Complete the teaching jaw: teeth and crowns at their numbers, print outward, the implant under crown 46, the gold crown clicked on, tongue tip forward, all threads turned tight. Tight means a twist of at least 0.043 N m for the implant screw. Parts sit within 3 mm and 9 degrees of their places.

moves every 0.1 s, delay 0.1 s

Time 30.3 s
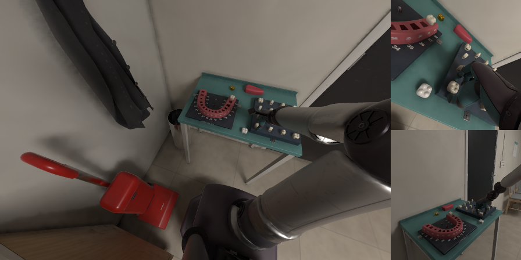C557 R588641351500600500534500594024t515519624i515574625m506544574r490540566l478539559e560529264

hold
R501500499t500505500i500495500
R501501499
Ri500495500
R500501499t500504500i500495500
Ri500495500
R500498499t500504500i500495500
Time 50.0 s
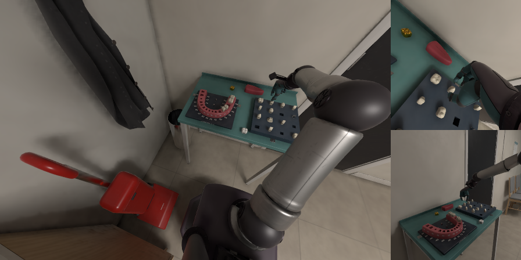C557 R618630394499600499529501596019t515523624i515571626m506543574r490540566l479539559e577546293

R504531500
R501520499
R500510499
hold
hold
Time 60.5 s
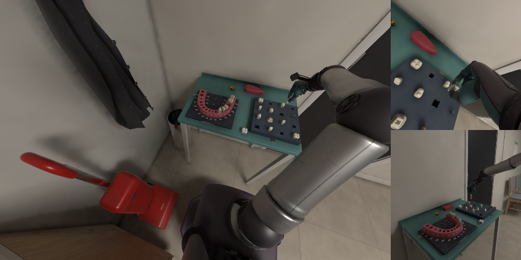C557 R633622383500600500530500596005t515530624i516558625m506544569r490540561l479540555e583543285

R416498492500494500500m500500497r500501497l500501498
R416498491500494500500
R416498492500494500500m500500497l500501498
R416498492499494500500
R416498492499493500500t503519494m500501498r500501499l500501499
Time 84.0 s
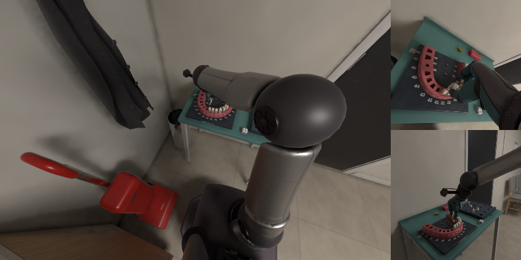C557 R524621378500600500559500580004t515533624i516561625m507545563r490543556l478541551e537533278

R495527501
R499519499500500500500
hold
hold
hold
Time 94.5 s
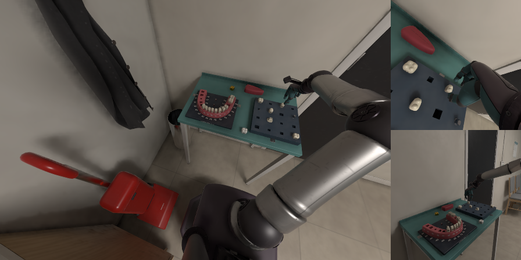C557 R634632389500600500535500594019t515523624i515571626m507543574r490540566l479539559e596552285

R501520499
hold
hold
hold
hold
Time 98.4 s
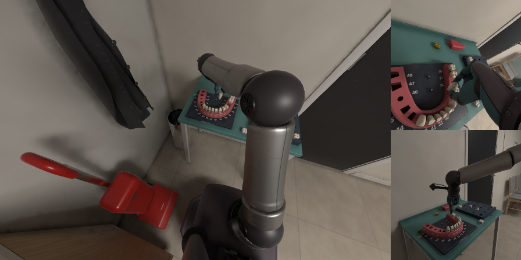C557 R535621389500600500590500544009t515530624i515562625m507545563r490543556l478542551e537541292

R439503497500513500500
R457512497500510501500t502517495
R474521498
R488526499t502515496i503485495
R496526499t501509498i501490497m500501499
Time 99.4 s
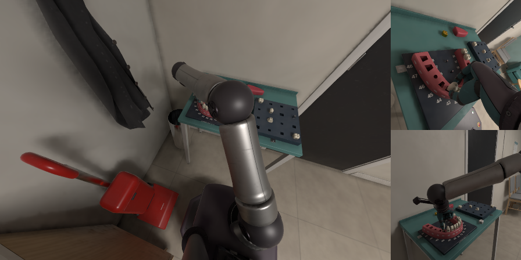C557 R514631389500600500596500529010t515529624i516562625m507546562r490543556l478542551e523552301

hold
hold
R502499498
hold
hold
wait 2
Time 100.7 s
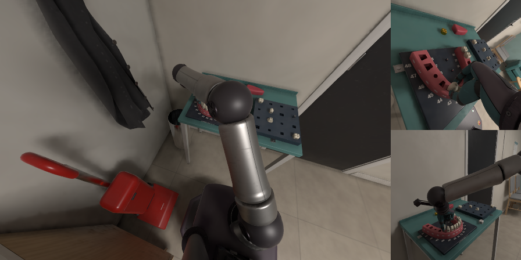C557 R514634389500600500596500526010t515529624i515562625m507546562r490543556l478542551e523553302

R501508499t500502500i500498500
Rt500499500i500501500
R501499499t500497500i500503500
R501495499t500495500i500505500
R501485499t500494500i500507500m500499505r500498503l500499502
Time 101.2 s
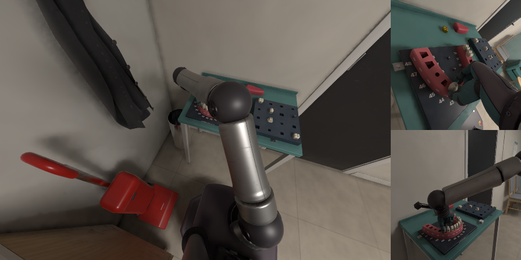C557 R514637389500600500596500526013t515527624i515565626m507546562r490543556l478542551e523554303

R502476499500499500500t500496500m500499506r500499503l500498505
R507470500500493500500t500499500m500498508r500498506l500499504
R515471502500486500500t500499500m499499507r500499503
R524479504500478500500l501499503
R530489505500472500500i499501500r500500502
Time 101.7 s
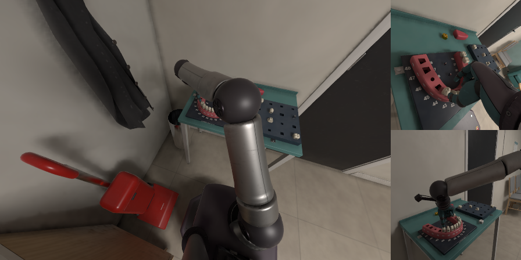C557 R516629389500600500594500533020t515522624i515571626m507543571r490541561l478540556e526550300

R533496505500468500500m500500502l501499503
R534498506500467500500t500499500i499501500r500500502
R534498506501467500500i500501500r500500502
R534499506501467500500t500498500i500501500r500500502l500500501
R534499505501467500500
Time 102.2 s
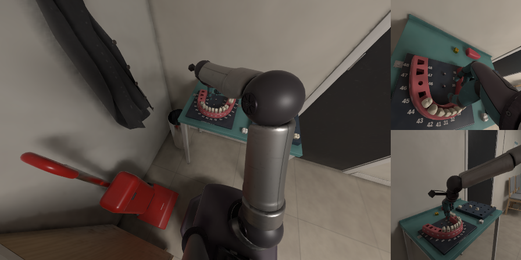C557 R531626392500600500568500574022t515521624i515573626m506543574r490541564l479539559e538541293

R534499506500466501500t500498500i500501499r500500502
R534499506500466501500r500499501
R535499506500467500500i500502500
R535499506501467500500
R535498506501467500500t500499500e560510501
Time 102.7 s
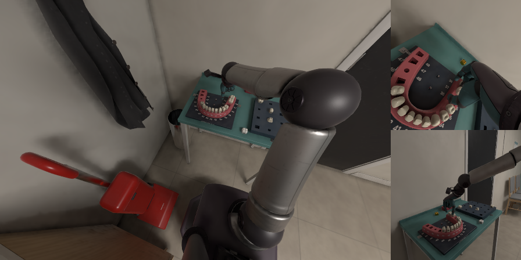C557 R543626395500600499529501596024t515519624i515574625m506543574r490540566l479539560e553538289

R533498506501469500500
R530498505501472500500
R524498504501478500500
R518498503501483501500
hold
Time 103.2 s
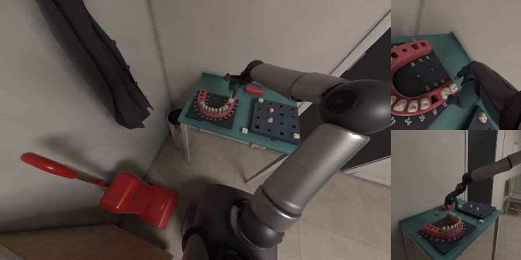C557 R557626398501600500484500599026t515519624i515576626m506543574r490540566l479539560e576543289

R505499500
hold
hold
hold
B504502500
B515507500
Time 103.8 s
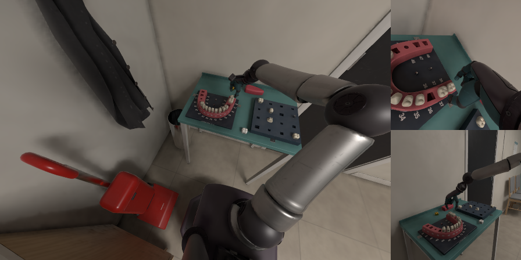C557 R559626398500600500478500598026t515519624i515576626m506543574r490540566l479539560e582545289

B529514500
B540519500
B542520500
B536517500
B523511500
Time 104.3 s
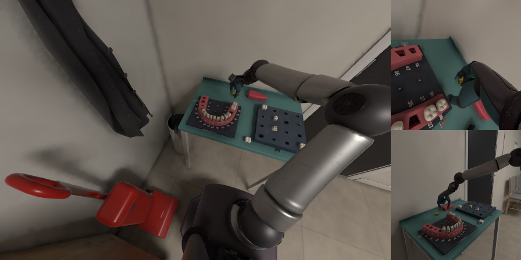C557 R559626398500600500479500598026t514519624i515575626m506543574r490540566l479539560e582546289

hold
hold
hold
hold
hold
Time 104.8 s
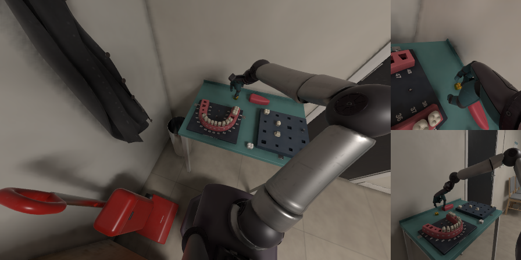C556 R559626398500600500479500598026t514519624i515575626m506543574r490540566l479539560e581545289

hold
hold
R503502503500496500500
R507507508500490500500
R512513515500483500500
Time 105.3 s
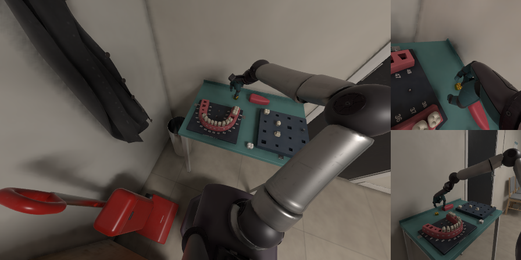C557 R559626399500600500478500597026t514519624i515575626m506543574r490540566l479539560e582546290

R516517520500477500500
R519520524500473500500
R522522527501470500500
R522523526501470500500
R520522524501472500500
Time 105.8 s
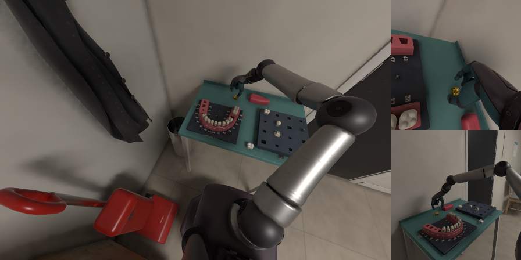C557 R565633407500600499447501585026t515519624i515575626m506543574r490540566l479539560e595564300

R515517519500478500500
R511512513500484500500
R506507507500491500500
R503503502
hold
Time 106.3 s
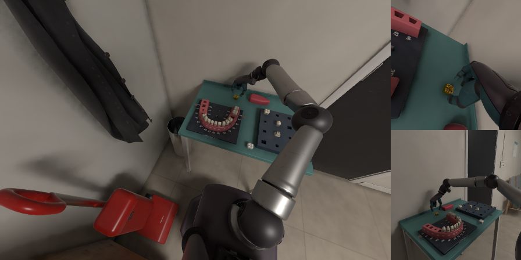C557 R571640415500600500425500566026t515519624i515575626m506543574r490540566l479539560e595583312

hold
hold
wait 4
R499506498500499500500
R499512498t500501500i500498500
R499518498t501506499i501494499m500500499r500500499l500500499
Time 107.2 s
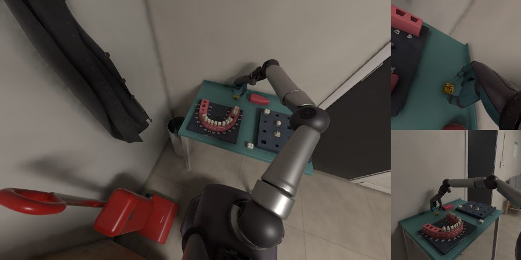C557 R571641416500600500423500564026t515519624i515575626m506543574r490540566l479539560e595583312

R500518498501499500500t500505500i500495500m500501500r499500500l501500500
R500514498t500504500i500495500
R500508498t500502500i499496500m500500501r500500501l500500501
R500503499t500503500i500495500
R500501499i500495500
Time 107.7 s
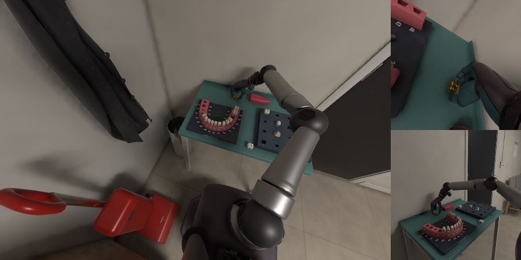C557 R571648415500600500422500563017t515524624i515569625m506544574r490540566l479539560e596586312

Rt500503500i500499500
R500498499t501504499i501494498m500500499r500500499l500500499
R500488499t501511497i502487496m500500497r500500497l501500497
R501476498t502517495i503482494
R502457496500502500500m500500497r500500497l501501497
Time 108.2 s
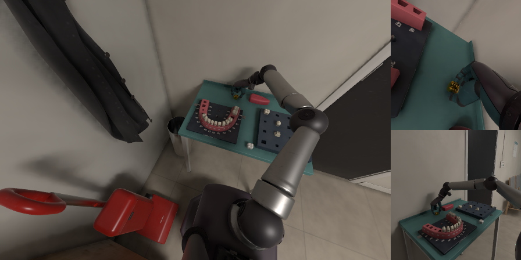C557 R571648415500600500422500563014t515525624i516566625m506544573r490540565l478539559e596586312

R505446491500504500500t501517496m500500497r500500497l501501497
R513450475500511500500m500500497r500500497e514462468
R522463457500519501500m500500497r500500497l500500498
R531479441500526501500m500500497r500500497l500500498
R535490432500530501500
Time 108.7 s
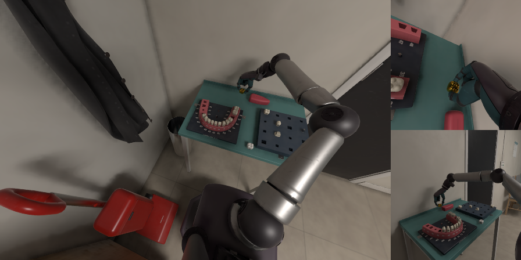C557 R576629406500600500433500574013t515526624i516566625m506544568r490540560l479540554e600572303

R537498428500533500500t502517495m500500497r500501497l500501498
R537501426499533500500
R537502426499533500500m500500497l500501498
R537502426499533500500
R538501427499533500500t503516495m500501498r499501499l500501499
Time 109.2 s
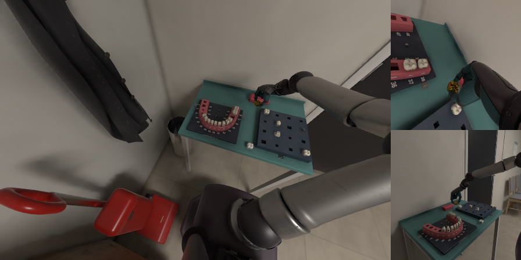C557 R590627380500600501470499595013t515526624i516566625m506544565r490541557l479541552e600548270

R538501427499533500500
R537501430499532500500
R534501433500531500500i501484495r500502499
R527507446500525500500
R520514460499518500500
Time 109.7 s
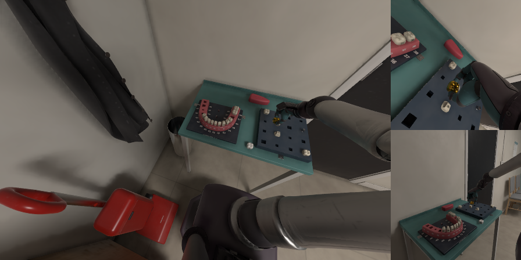C556 R607628347500600501522499598014t516526624i515566625m506545563r490542556l478542551e581532249

R512521476499510500500
R506524488
R502519496500502500500
hold
hold
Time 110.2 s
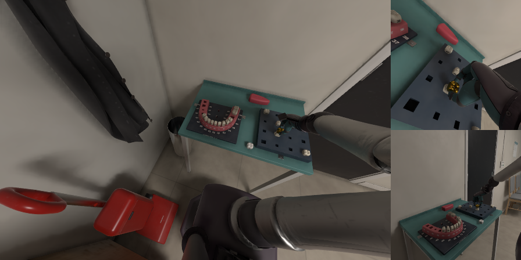C557 R612636339500600500534500594014t516526624i515566625m506545563r490543556l478542551e577531248

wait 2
R499500499
Rt501517496
R500502499
R500504499
R500506499
R499506499
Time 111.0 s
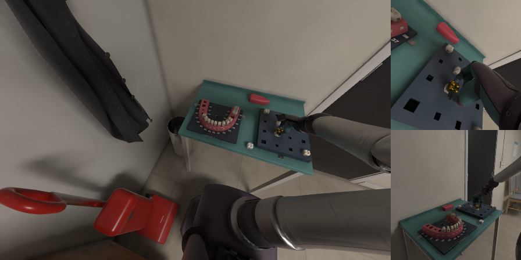C557 R612637339500600500534500594014t516526624i515566625m506545563r490543556l478542551e578531249

R499506499
R500507499
R500506499
hold
hold
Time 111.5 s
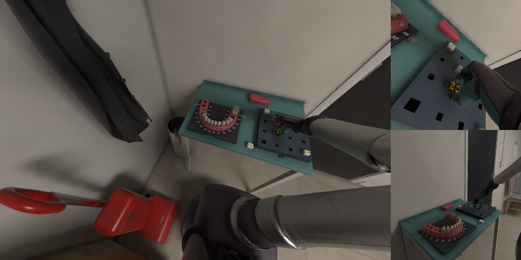C557 R611640339500600500534500594014t516526624i515566625m506545563r490543556l478542551e579531250

Rt500517495
hold
hold
Rt501509498i502491498
Rt500501500i500499500
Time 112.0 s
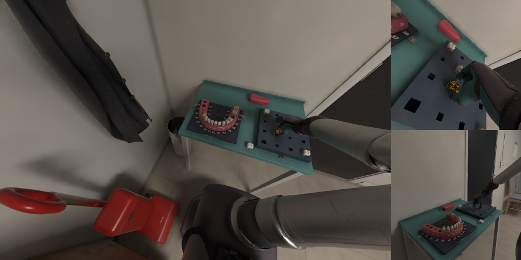C556 R611640339500600500534500594014t515527624i515566625m506545563r490543556l478542551e579531250

R500499499t501498500i500502500
Rt501496500i500504500
Rt500493500i500506500m500499502r500499502l500499501
Ri500507500m500499506r500498504l500498504
Rm500498507r500498507l500499503
Rm500499507l501499505
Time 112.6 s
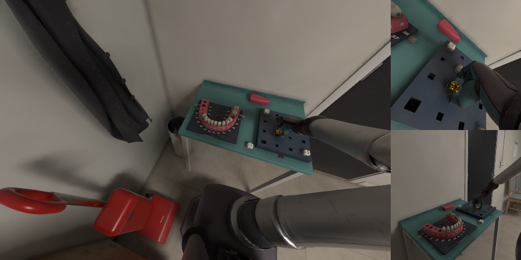C557 R611640339500600500534500594023t515520624i515573625m506544565r490542557l478541552e579531250

Rm500500506
R500498499m500501504r500500502l500500503
R500495499r500500502l500500502
R500490499r500500502
R500486500m500500501r500500502
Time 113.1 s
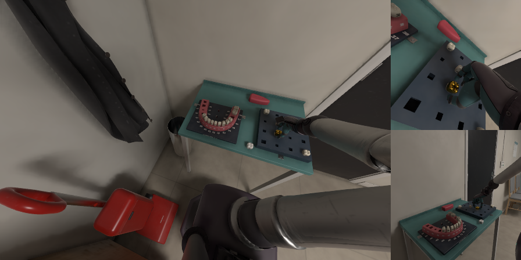C557 R611640339500600500534500594026t515518624i515575625m506543574r490541564l478540558e579531250

R500484500l501500501
R499486498
R498490494
R496495490l500499501
R495498485
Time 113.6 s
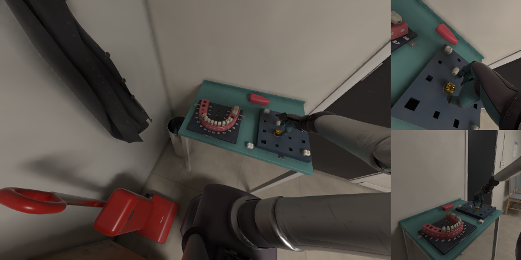C557 R611634338500600500534500594026t515518624i515575625m506543574r490541566l479540559e576530247

R494499483
R495499484
R496501488
R498504493
R499508497
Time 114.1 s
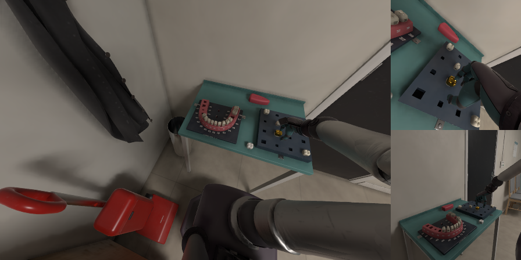C556 R609634333500600500534500594026t515518624i515575625m506543574r490541566l479539560e572529243

R499511499
R500513500
R499516498499500500500i500501501
R499518497
R499518496i500504502
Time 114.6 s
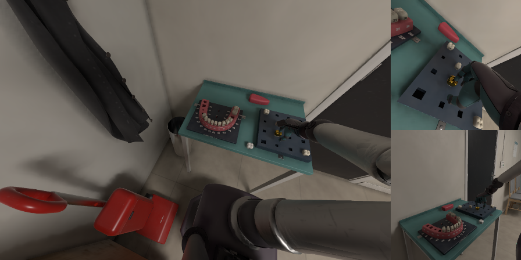C556 R610636334501600503534497594024t515518624i515572624m506543574r490541566l479539560e574530244

R498514495
R498508495i500507503
R498501495i500508503
R499495496i500508503
R500493500i500508502
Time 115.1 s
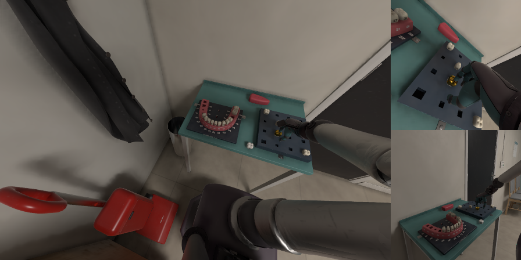C556 R609636333501600502534497594025t515518624i515573626m506543574r490541566l479539560e574529243

R502493507
R504494512i500499499
R506497515i500496498
R506502514
R504507511i500498499
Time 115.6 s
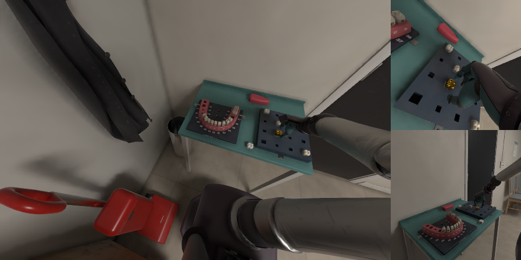C556 R611634336500600500534500594027t515518624i515577626m506543574r490541566l479539560e574529245

R502511506
R501513502
R500512500
R500510500
R500507499
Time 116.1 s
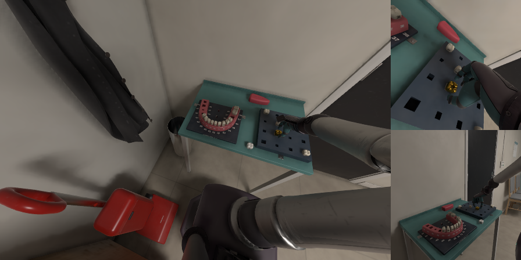C557 R611639339500600500534500594026t515518624i515576625m506543574r490541566l479539560e578531249

hold
hold
hold
R500500500t500504500i500496500
R500501501
Rt500504500
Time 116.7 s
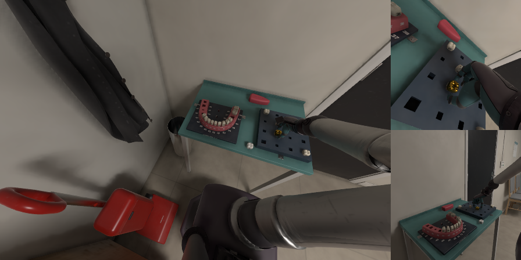C557 R611640339500600500534500594026t515518624i515575625m506543574r490541566l479539560e579531250

R500501500t500504500i500496500
hold
R500498499t500503500i500496500
R500489499t500503500i500496500
R499477500500499500500t500503500
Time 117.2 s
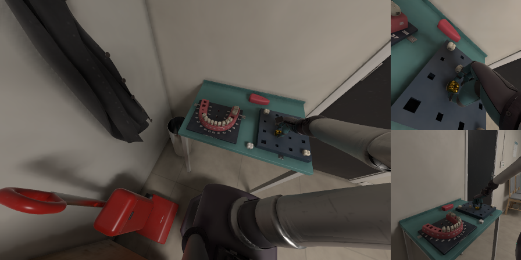C557 R612641339500600500534500594017t515524624i515569625m506543574r490541566l479539560e579531250

R494461502500496500500t500499500i500501500e485494480
R487451505500491500500t500506499i500494499m500500499l500501499e483494477
R475457510500483500500t501513497i502487497m500500497r500500497l501500497e494498480
R463471515500475500500t501518495i502482495
R454486519500470500500m500500497r500500497l501501497
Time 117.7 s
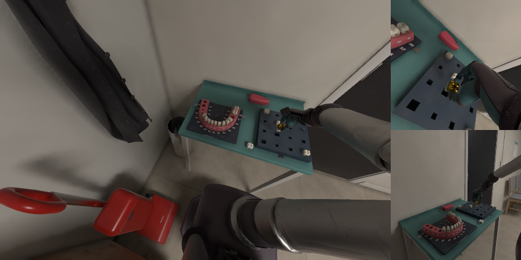C556 R609628340500600500528500596015t515526624i515567625m506543574r490541566l478539559e574530244

R452494521501468500500t502518495i502483495m500500497r500500497l501500497
R451498521501467500500m500500497
R451500521500467501500m500500497r500500497l500500498
R451500521500467501500m500500497r500500497l500500498
R451500521500467501500
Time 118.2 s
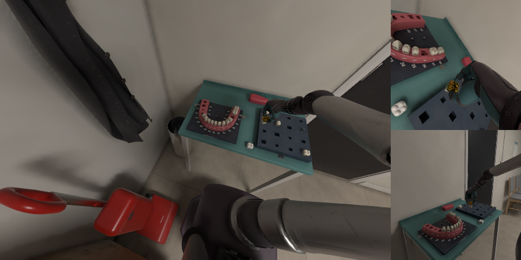C556 R588623350501600500480500598013t515527624i515566625m507543568r490540561l479539554e586534244

R451499521500467500500m500500497r500501497l500501498
R451499521500467500500
R452499520500468500500
R454501519501470501500m500501498r499501499l500501499
R460505516501474501500
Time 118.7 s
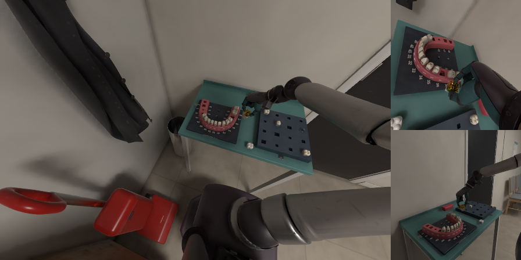C557 R567623359501600499436501577013t515527624i515566625m507543565r490541557l479540552e600543257

R468510512500479500500
R480516508500487500500m500501499r500501499l500501500
R490519504
R497515500
R499508499
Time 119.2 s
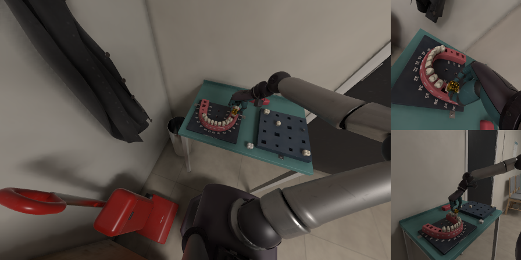C557 R555627364500600500418500557014t515527624i515566625m507545563r490542556l478542551e605551271

hold
R500500499
hold
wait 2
R500501500500499500500
R500504500
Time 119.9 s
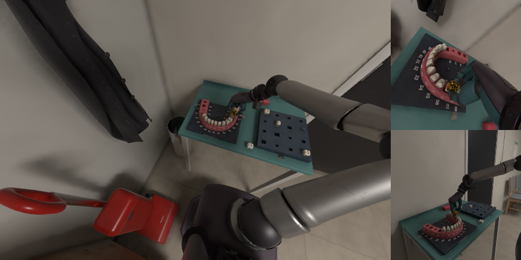C557 R555630365500600500417500556014t515527624i515566625m507545563r490543556l478542551e605552271

R500509500
R500513500
R500514499
R500512499t502513497i502487496
R500508499t500504499i500495499
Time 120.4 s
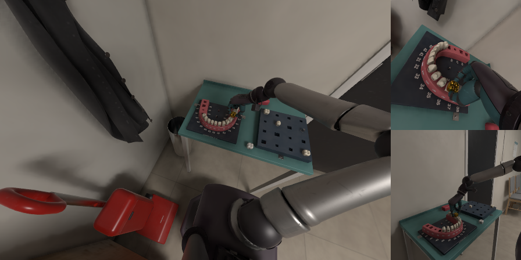C557 R555634365500600500417500555014t515527624i515566625m507545563r490543556l478542551e606554273

Rt499499500i500501500
R499500499t499497500i500503500
R499495499t499496500i500505500
R500485499t500497500
R504476498500501500500i500502500
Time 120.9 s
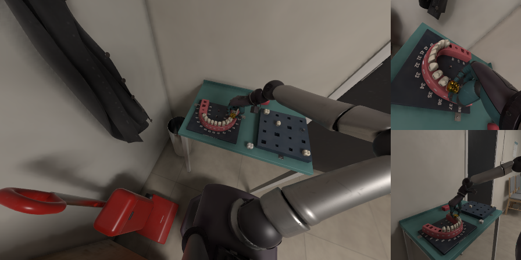C557 R555636365500600500417500555019t515524624i515570625m507545563r490543556l478542551e607555274

R521474495500505500500m500499504r500500503l501498502e501492480
R541478491500511500500m500498507r500499504l500499503e505493470
R561487486500515500500m500498507r500498507l501498506
R573494483500518500500m500500508r500498508l501498507
R579499482500519500500t500505499i500495499m500500505r500499505l501499505
